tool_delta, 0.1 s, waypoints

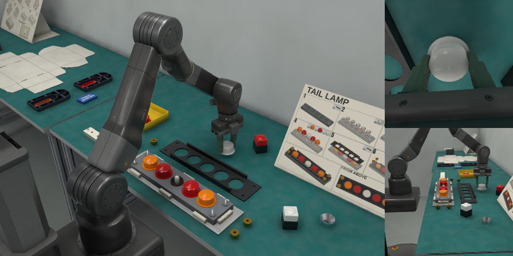R 106 863 1172, 0 100 0, 81 0 59, 48. Base. Camera 902, -1 55 83, 100 2 0

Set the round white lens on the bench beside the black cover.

R500500503500500499494 B500500500
